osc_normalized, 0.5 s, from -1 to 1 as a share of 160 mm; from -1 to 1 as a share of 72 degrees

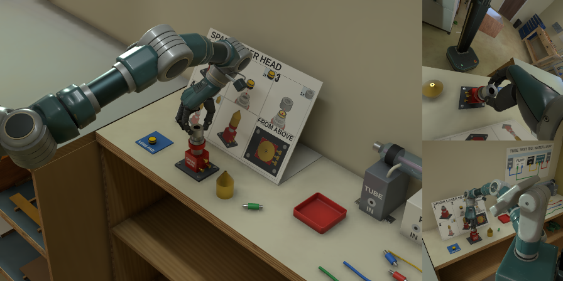R 515 -406 139, 1 0 -100, -52 85 -1, 27, tips 16 26 124, 24 69 125, 5 68 125, -10 43 56, -22 42 51. Base. Camera -966 -789 1222, 78 18 -59, 24 -97 1

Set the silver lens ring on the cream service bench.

[-0.004, -0.005, 0.025, 0.005, -0.001, 0.024, 0.74, 0.000, 0.000, 0.000, 0.000, 0.000, 0.000, 0.000, 0.000, 0.000, 0.000, 0.000, 0.000, 0.000, 0.000, 0.000, 0.000, 0.000, 0.000]
